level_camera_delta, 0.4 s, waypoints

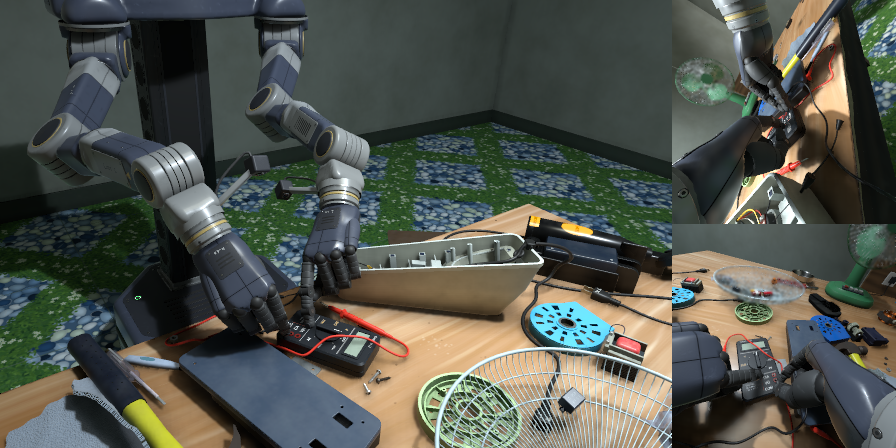R -56 429 538, 39 91 16, 45 -3 -89, 0, tips 17 39 125, 16 56 126, 7 45 62, -10 43 56, -22 42 51. L 18 444 607, 26 91 -31, 38 20 91, 0, tips 32 -78 94, 29 -110 121, 5 -40 64, -10 -38 59, -22 -38 55. Camera 468, 2 46 89, 100 -4 0

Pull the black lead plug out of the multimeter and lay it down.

R501491499500500500501t502518493i503482493m500500500r500500500l500500500 L498519506508501497500t501500501i503522504m500500501r500500500l500501500
